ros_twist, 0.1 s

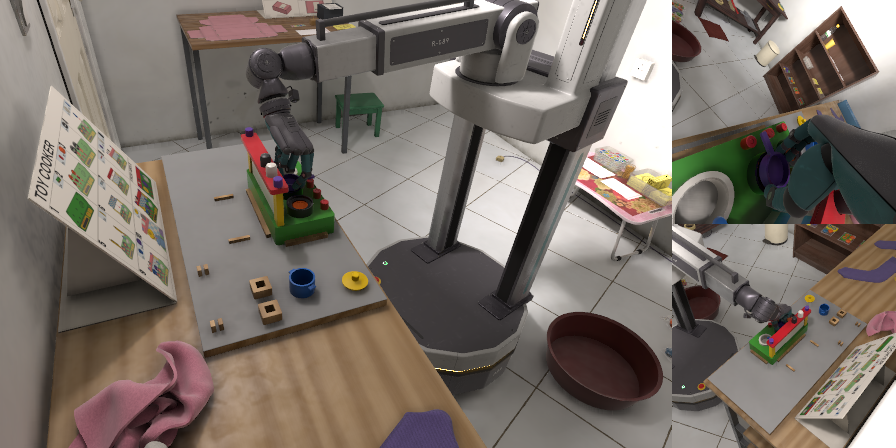R 643 -9 944, 24 4 -97, -21 98 -1, 40, tips 15 16 122, 24 71 123, 7 71 123, -8 29 65, -17 31 57. Base. Camera 1080 712 1473, -49 -62 -61, -81 59 4

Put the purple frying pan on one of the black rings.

twist: {linear: {x: 0.002, y: -0.001, z: -0.021}, angular: {x: 0.00, y: 0.00, z: 0.00}}
gripper: {position: 0.025}
thumb: {thumb_x: 0.000, thumb_y: 0.000, thumb_z: 0.000}
index: {index_x: 0.000, index_y: 0.000, index_z: 0.000}
middle: {middle_x: 0.000, middle_y: 0.000, middle_z: 0.000}
ring: {ring_x: 0.000, ring_y: 0.000, ring_z: 0.000}
little: {little_x: 0.000, little_y: 0.000, little_z: 0.000}
cmd_vel: {linear: {x: 0.000, y: 0.000}, angular: {z: 0.00}}
